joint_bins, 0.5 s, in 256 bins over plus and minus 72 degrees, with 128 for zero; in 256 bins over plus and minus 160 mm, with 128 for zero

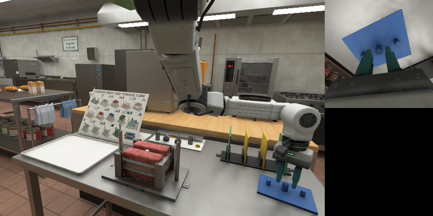R joints -23 52 89 84 -52 -87 -50, 740 -229 46, 0 -1 -100, 21 98 -1, 32. Torso joints 586. Base. Camera 86 -158 400, 81 55 -22, 57 -82 3

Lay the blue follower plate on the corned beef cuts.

129 126 129 124 130 131 130 1 128 128 128 128
